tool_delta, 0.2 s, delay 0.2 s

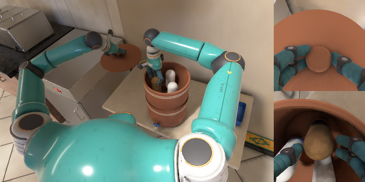R 11 598 595, 1 100 0, -42 1 91, 51, tips 0 -34 145, 12 34 147, -12 33 147. L -171 521 749, 25 74 62, 92 1 -38, 27, tips 0 23 145, 12 -21 145, -12 -22 146. Base. Camera 932, -11 75 66, 99 14 0

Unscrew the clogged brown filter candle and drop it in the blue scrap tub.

R500500499500500603501t500500500i500500500m500500500 L502501496500500500485t500470487i500526487m500522491 B500500500
